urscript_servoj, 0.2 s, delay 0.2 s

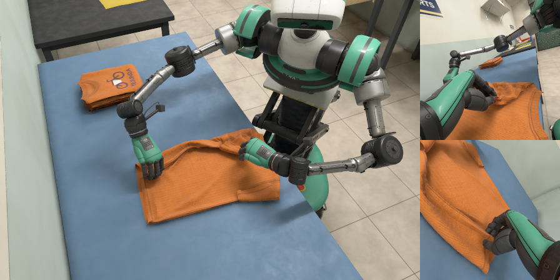R joints 91 36 -61 53 97 -74 -63, 701 -227 818, 11 -4 -99, 31 95 -1, 15, tips 15 31 125, 21 62 125, 4 62 125, -13 62 121, -28 63 109. L joints 65 38 -47 92 123 -71 -48, 486 11 859, -32 -52 -79, -7 84 -53, 0, tips 14 -40 124, 22 -50 126, 5 -49 126, -13 -47 122, -27 -49 109. Torso joints 131. Base. Camera 1213 332 1753, -57 -37 -73, -54 84 0
servoj([1.5891, 0.6207, -1.0674, 0.9330, 1.6887, -1.2913, -1.1064]) # right
rq_move(215) # right
set_thumb([0.015, 0.031, 0.125]) # right
set_index([0.021, 0.062, 0.125]) # right
set_middle([0.004, 0.062, 0.125]) # right
set_ring([-0.013, 0.062, 0.121]) # right
set_little([-0.028, 0.063, 0.109]) # right
servoj([1.1411, 0.6547, -0.8229, 1.6139, 2.1511, -1.2384, -0.8441]) # left
rq_move(255) # left
set_thumb([0.014, -0.040, 0.124]) # left
set_index([0.022, -0.050, 0.126]) # left
set_middle([0.005, -0.049, 0.126]) # left
set_ring([-0.013, -0.047, 0.122]) # left
set_little([-0.027, -0.049, 0.109]) # left
set_torso([0.131])
set_base([0.000, 0.000, 0.0000])

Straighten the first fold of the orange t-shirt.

servoj([1.5889, 0.6200, -1.0673, 0.9315, 1.6891, -1.2910, -1.1075]) # right
rq_move(255) # right
set_thumb([0.015, 0.040, 0.125]) # right
set_index([0.021, 0.053, 0.126]) # right
set_middle([0.004, 0.053, 0.125]) # right
set_ring([-0.013, 0.054, 0.122]) # right
set_little([-0.027, 0.055, 0.109]) # right
set_thumb([0.021, -0.082, 0.099]) # left
set_index([0.018, -0.025, 0.112]) # left
set_middle([0.005, -0.034, 0.118]) # left
set_base([0.000, 0.000, 0.0002])
